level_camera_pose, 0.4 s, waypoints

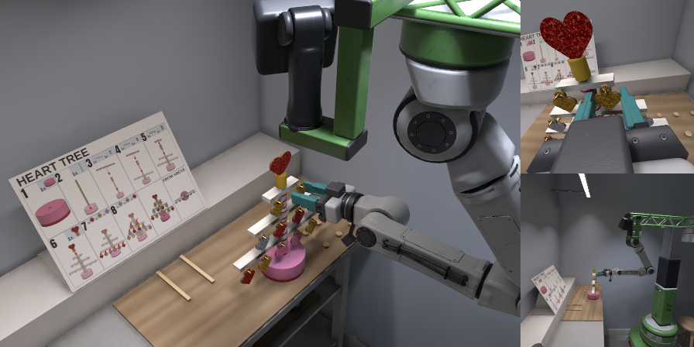R 73 710 911, -78 14 61, 62 0 78, 43. Base. Camera 962, -3 58 81, 100 4 0
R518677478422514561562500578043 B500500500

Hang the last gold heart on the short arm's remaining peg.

R518678478422514561562500578036
